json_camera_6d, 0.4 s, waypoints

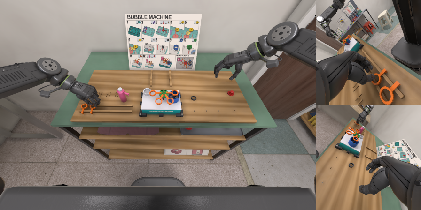R 288 -126 533, -1 58 82, -93 -30 21, 46, tips 13 10 104, 20 69 105, 5 69 106, -8 34 56, -18 34 49. L -300 -5 572, 6 58 81, -98 -11 15, 12, tips 13 -27 104, 20 -52 105, 5 -52 106, -9 -34 55, -18 -33 50. Base. Head 0 54. Camera 523, 0 -58 -82
{"right": {"position": [0.288, -0.126, 0.533], "rotation": [-0.369, 0.757, -0.539, -0.929, -0.304, 0.209], "gripper": 0.046, "thumb": [0.013, 0.010, 0.104], "index": [0.020, 0.069, 0.105], "middle": [0.005, 0.069, 0.106], "ring": [-0.008, 0.034, 0.056], "little": [-0.018, 0.034, 0.049]}, "left": {"position": [-0.300, -0.005, 0.572], "rotation": [-0.177, 0.804, -0.567, -0.982, -0.109, 0.152], "gripper": 0.012, "thumb": [0.013, -0.027, 0.104], "index": [0.020, -0.052, 0.105], "middle": [0.005, -0.052, 0.106], "ring": [-0.009, -0.034, 0.055], "little": [-0.018, -0.033, 0.050]}, "base": [0.000, 0.000, 0.000], "head": [0.002, 0.951]}

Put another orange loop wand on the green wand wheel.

{"right": {"position": [0.288, -0.126, 0.533], "rotation": [-0.369, 0.757, -0.539, -0.929, -0.304, 0.208], "gripper": 0.046, "thumb": [0.013, 0.010, 0.104], "index": [0.020, 0.069, 0.105], "middle": [0.005, 0.068, 0.106], "ring": [-0.008, 0.033, 0.056], "little": [-0.018, 0.034, 0.049]}, "left": {"position": [-0.301, 0.006, 0.588], "rotation": [-0.211, 0.797, -0.565, -0.976, -0.139, 0.169], "gripper": 0.013, "thumb": [0.013, -0.027, 0.105], "index": [0.020, -0.051, 0.106], "middle": [0.005, -0.052, 0.106], "ring": [-0.009, -0.034, 0.055], "little": [-0.018, -0.033, 0.049]}, "base": [0.000, 0.000, 0.001], "head": [0.002, 0.950]}
